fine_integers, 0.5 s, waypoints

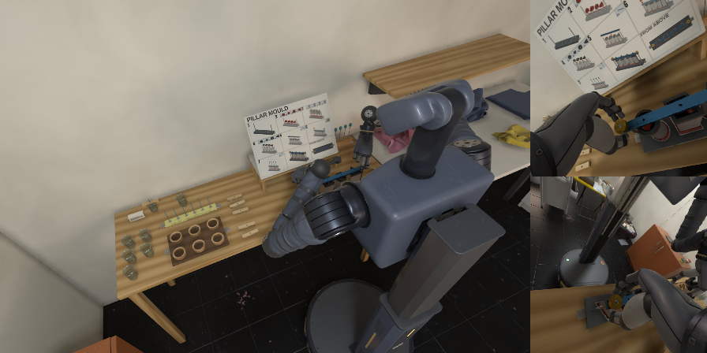R 450 -214 155, 0 0 -100, -78 63 0, 28, tips 15 25 124, 24 69 126, 6 68 125, -10 40 66, -21 39 59. L 448 88 156, 0 0 -100, -99 -17 0, 27, tips 15 -26 124, 24 -68 125, 7 -68 125, -10 -41 63, -22 -40 57. Base. Camera -286 487 1097, 66 -20 -72, -37 -93 -8
45036,-21435,15547,-13572,28312,-36,2802,1515,2532,12423,2374,6864,12562,579,6803,12531,-981,3996,6572,-2117,3932,5916,44838,8826,15635,24042,-20205,-15,2745,1505,-2568,12393,2378,-6780,12522,659,-6846,12532,-970,-4077,6345,-2205,-4036,5697,0,0,0

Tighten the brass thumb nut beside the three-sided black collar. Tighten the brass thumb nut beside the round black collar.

44970,-21480,15492,-6445,30750,-53,647,1703,4794,11771,2256,5666,12209,581,5735,12170,-978,3989,6247,-2129,3933,5581,44777,8828,15658,18411,-25446,-44,845,1639,-4301,11891,2225,-5894,12271,551,-5959,12209,-966,-4044,6365,-2124,-3911,5702,-5,0,-1
